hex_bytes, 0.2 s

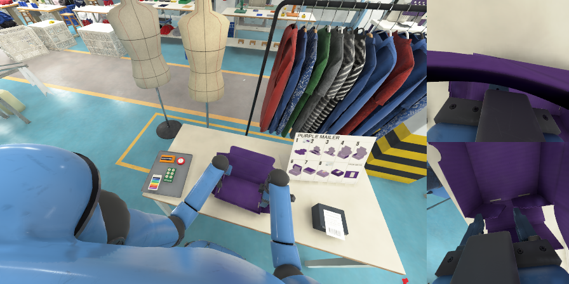R 258 786 275, 0 100 0, 36 0 93, 62. L 60 800 435, 13 94 32, 93 0 -36, 0. Camera 883, 0 77 63, 100 0 0

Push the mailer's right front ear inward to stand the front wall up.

7F58F084F800800800579800800800800800800FEC
